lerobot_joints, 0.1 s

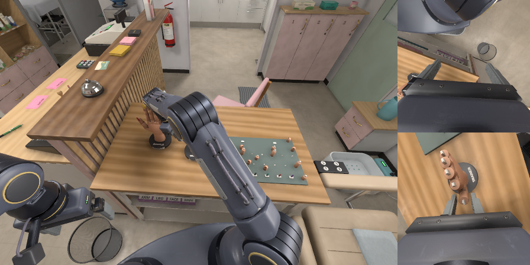R joints -36 65 -29 61 -10 78 -29, 554 -83 129, -12 -36 -92, -79 60 -13, 33. L joints -32 -22 -6 128 -20 84 31, 221 215 292, 0 0 -100, 0 100 0, 110. Torso joints 547. Camera 47 -20 738, 63 -18 -76, -27 -96 0
{"right_j1.pos": -35.5, "right_j2.pos": 65.3, "right_j3.pos": -29.4, "right_j4.pos": 61.5, "right_j5.pos": -10.1, "right_j6.pos": 77.9, "right_j7.pos": -28.8, "right_grip.pos": 30, "left_j1.pos": -32.0, "left_j2.pos": -22.0, "left_j3.pos": -5.9, "left_j4.pos": 128.0, "left_j5.pos": -20.2, "left_j6.pos": 83.7, "left_j7.pos": 30.7, "left_grip.pos": 100, "t1.pos": 547.5}

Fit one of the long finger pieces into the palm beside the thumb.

{"right_j1.pos": -36.0, "right_j2.pos": 64.7, "right_j3.pos": -29.3, "right_j4.pos": 60.1, "right_j5.pos": -10.1, "right_j6.pos": 80.0, "right_j7.pos": -28.9, "right_grip.pos": 30, "left_j1.pos": -32.0, "left_j2.pos": -22.0, "left_j3.pos": -5.9, "left_j4.pos": 128.1, "left_j5.pos": -20.2, "left_j6.pos": 83.7, "left_j7.pos": 30.7, "left_grip.pos": 100, "t1.pos": 547.5}
